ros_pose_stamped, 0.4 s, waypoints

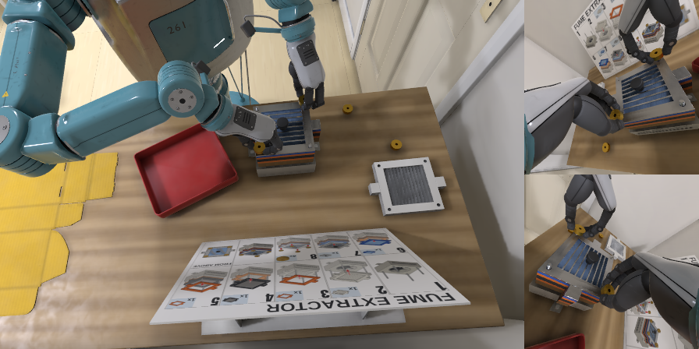R 507 -47 135, 0 -1 -100, 69 72 -1, 16, tips 15 30 124, 24 60 125, 6 63 125. L 468 100 135, 0 -1 -100, -100 10 0, 17, tips 16 -30 125, 24 -63 126, 6 -62 126. Base. Camera 782 -166 705, -35 14 -92, 55 83 -9
right_pose: {position: {x: 0.5067, y: -0.0475, z: 0.1349}, orientation: {x: 0.373, y: 0.928, z: -0.003, w: 0.000}}
right_gripper: {position: 0.0165}
right_thumb: {thumb_x: 0.0152, thumb_y: 0.0299, thumb_z: 0.1238}
right_index: {index_x: 0.0243, index_y: 0.0602, index_z: 0.1254}
right_middle: {middle_x: 0.0065, middle_y: 0.0626, middle_z: 0.1249}
left_pose: {position: {x: 0.4679, y: 0.0996, z: 0.1352}, orientation: {x: 0.673, y: -0.740, z: 0.002, w: 0.003}}
left_gripper: {position: 0.0175}
left_thumb: {thumb_x: 0.0156, thumb_y: -0.0296, thumb_z: 0.1247}
left_index: {index_x: 0.0245, index_y: -0.0625, index_z: 0.1257}
left_middle: {middle_x: 0.0058, middle_y: -0.0616, middle_z: 0.1256}
base: {forward: 0.0000, left: 0.0000, turn_left: 0.000}

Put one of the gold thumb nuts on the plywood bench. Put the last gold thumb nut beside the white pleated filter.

right_pose: {position: {x: 0.5153, y: -0.0246, z: 0.1656}, orientation: {x: 0.361, y: 0.933, z: -0.003, w: 0.001}}
right_gripper: {position: 0.0017}
right_thumb: {thumb_x: 0.0173, thumb_y: 0.0461, thumb_z: 0.1190}
right_index: {index_x: 0.0223, index_y: 0.0512, index_z: 0.1222}
right_middle: {middle_x: 0.0060, middle_y: 0.0539, middle_z: 0.1212}
left_pose: {position: {x: 0.4775, y: 0.1227, z: 0.1571}, orientation: {x: 0.679, y: -0.734, z: -0.002, w: 0.001}}
left_gripper: {position: 0.0026}
left_thumb: {thumb_x: 0.0168, thumb_y: -0.0450, thumb_z: 0.1202}
left_index: {index_x: 0.0225, index_y: -0.0546, index_z: 0.1227}
left_middle: {middle_x: 0.0060, middle_y: -0.0547, middle_z: 0.1230}
base: {forward: 0.0002, left: 0.0001, turn_left: 0.000}
